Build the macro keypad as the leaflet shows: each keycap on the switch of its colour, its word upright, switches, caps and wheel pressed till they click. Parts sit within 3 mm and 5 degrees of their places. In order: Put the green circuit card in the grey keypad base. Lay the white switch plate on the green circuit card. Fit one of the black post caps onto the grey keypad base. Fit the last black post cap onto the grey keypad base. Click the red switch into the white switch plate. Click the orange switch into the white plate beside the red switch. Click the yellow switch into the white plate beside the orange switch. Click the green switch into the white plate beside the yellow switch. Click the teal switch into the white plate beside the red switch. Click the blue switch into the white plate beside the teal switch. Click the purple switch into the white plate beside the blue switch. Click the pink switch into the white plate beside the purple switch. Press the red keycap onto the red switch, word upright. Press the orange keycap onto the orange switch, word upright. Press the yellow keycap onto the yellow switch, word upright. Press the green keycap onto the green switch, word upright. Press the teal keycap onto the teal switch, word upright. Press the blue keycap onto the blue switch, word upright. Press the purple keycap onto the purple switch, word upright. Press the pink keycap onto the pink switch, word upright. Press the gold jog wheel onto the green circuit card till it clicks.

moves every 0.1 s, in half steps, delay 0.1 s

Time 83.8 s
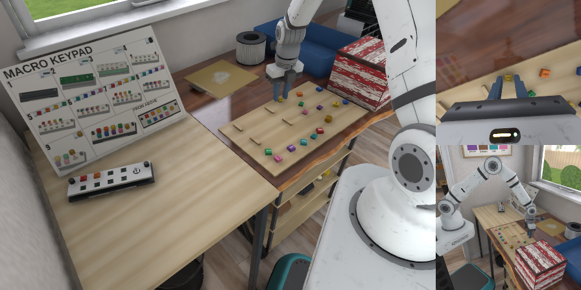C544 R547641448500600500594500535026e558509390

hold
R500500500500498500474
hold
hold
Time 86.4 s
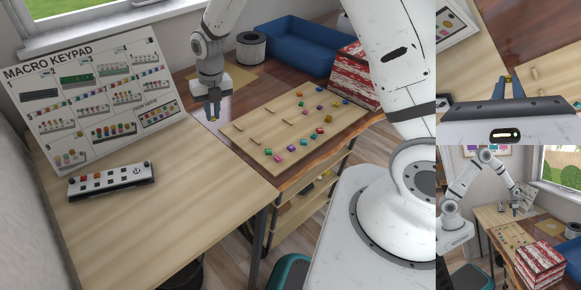C544 R485630408500600501595500531015e525499364

R405500440
R405498440499502502500
R405498440
R405500440
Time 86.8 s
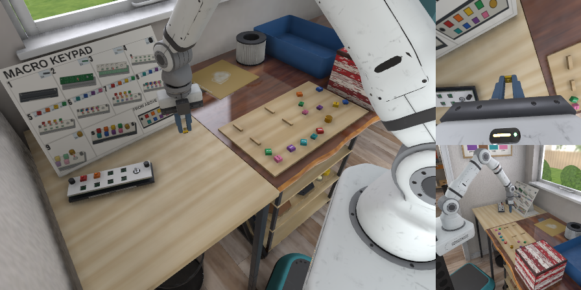C544 R465630396500600500596500530015e515502357

R404500439500502500500
R405498440
R404498441499502502500
R406500442
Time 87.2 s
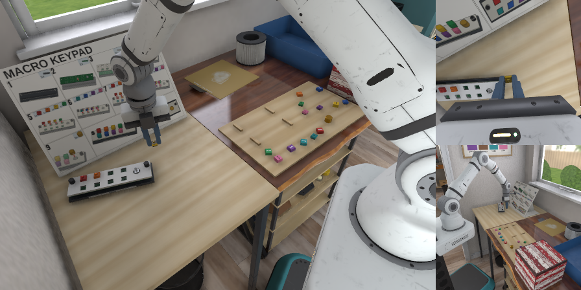C544 R445630383501600500596499528015e505507349

R409500441499502502500
R418502446
R429504455
R444510465
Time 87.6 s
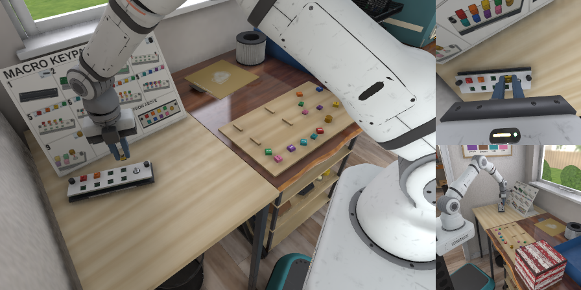C544 R428630372500600500596500528015e496514343

R460514474
R476516485
R489514494
R496510498500502500500
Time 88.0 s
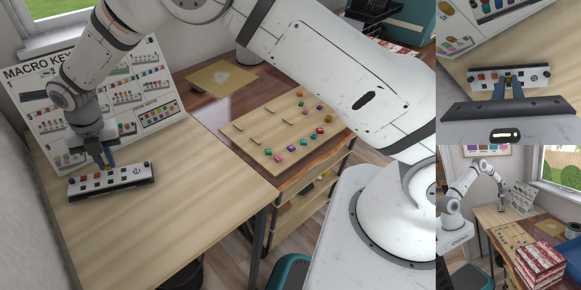C544 R422634368500600500596500528015e492519342

hold
hold
hold
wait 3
R500506500
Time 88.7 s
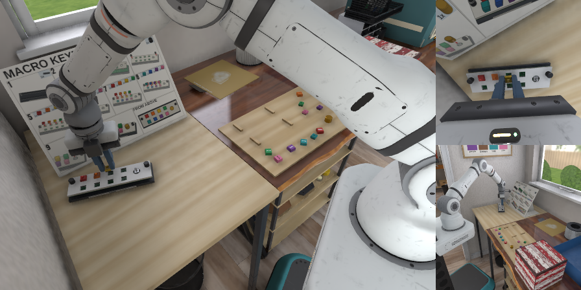C544 R422634368500600500596500527015e492519342

R500514500
R500516500
R500512500
R500510500
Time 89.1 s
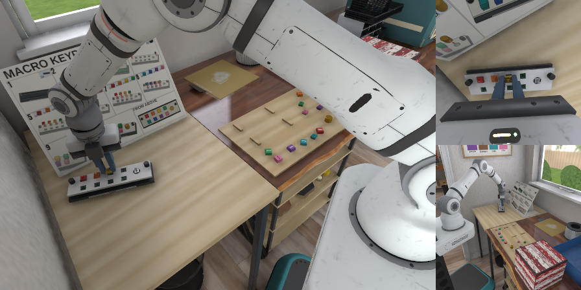C544 R422637368500600500596500527015e491521342

R500510500
R502512501
R500518500
R500520500
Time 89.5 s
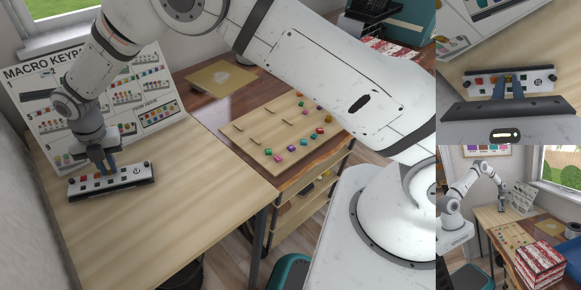C544 R422639368500600500596500527015e491522342

R500524500
R500526500
hold
hold
R500510500
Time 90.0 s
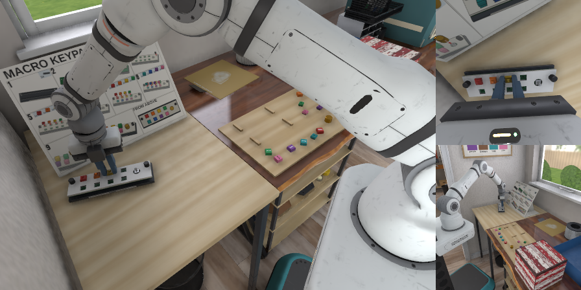C544 R422639368500600500596500527015e491522342

R500496500
R500494500
hold
hold
R500494500500500500510
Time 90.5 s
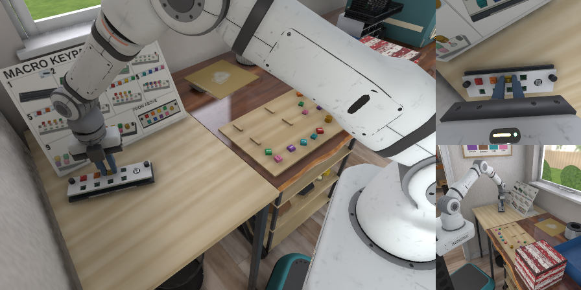C544 R422638368500600500596500527015e491522342

R500494500500500500505
hold
hold
hold
hold
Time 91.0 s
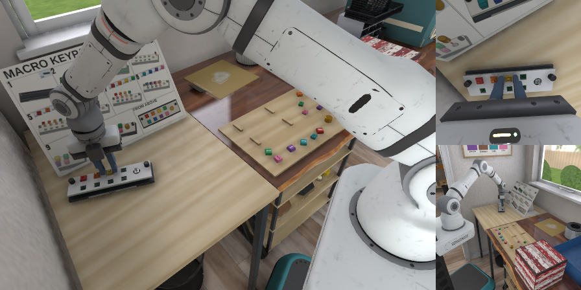C544 R422638368500600500596500527020e491521342

hold
R501484498
R506468501500500500506
R529460514499504502500
R556466531500510500500
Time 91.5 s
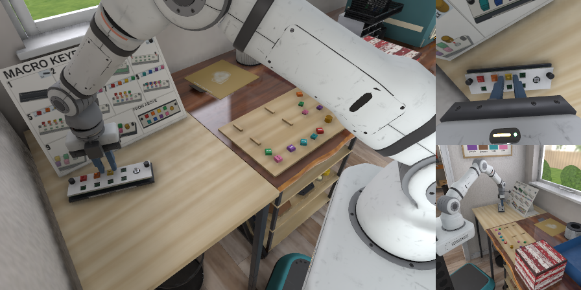C544 R423634368500600500596500527023e494517342

R580480541500514500500
R593492546500514500500
R600498550500514500500
R601500553500516500500
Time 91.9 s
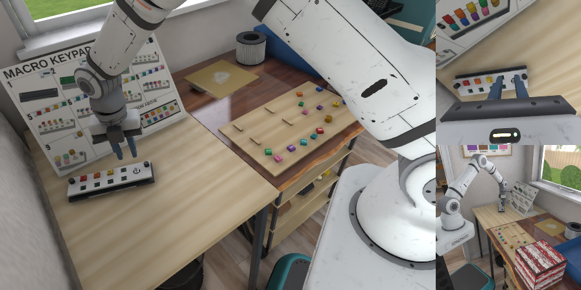C544 R440630377500600500598500517026e504507347

R599500552499516497500
R600500550499516497500
R600500550500514500500
R600500550500514500500
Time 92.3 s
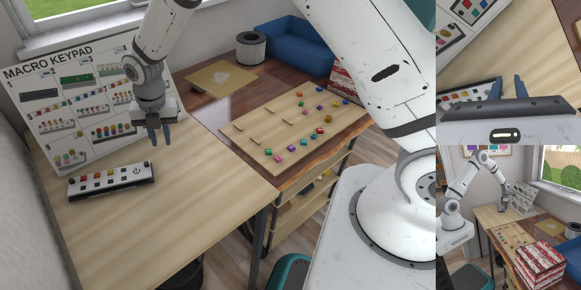C544 R461630388500600500600500506026e514501354

R599500552501516498500
R599500552501516498500
R600500550501516498500
R600500550500516500500
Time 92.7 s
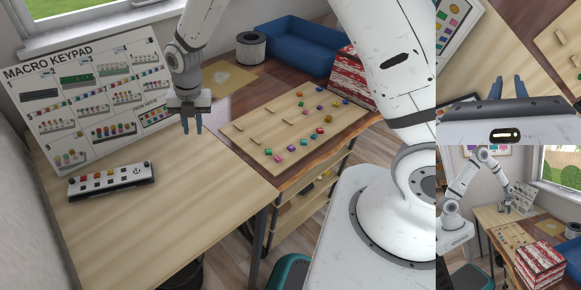C544 R481630399500600500600500495026e525497360

R600500550500514500500
R599500552501514498500
R599498552501516498500
R600500550501516498500
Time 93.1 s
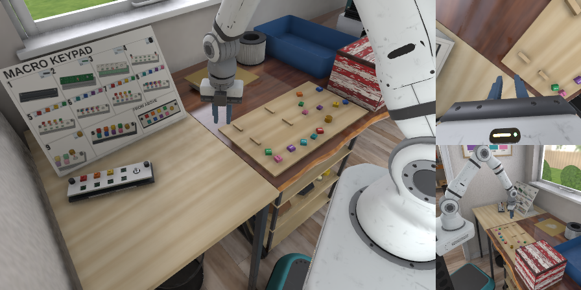C544 R502630409500600500599500484026e536495366

R600500550501516498500
R599500552501516498500
R599500552500516500500
R600500550500514500500
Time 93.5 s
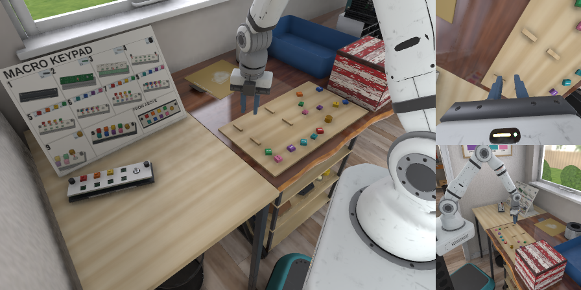C544 R523630420500600500596500472026e547494372

R600500550501514498500
R600500550501516498500
R598500551501516498500
R594500549501514498500
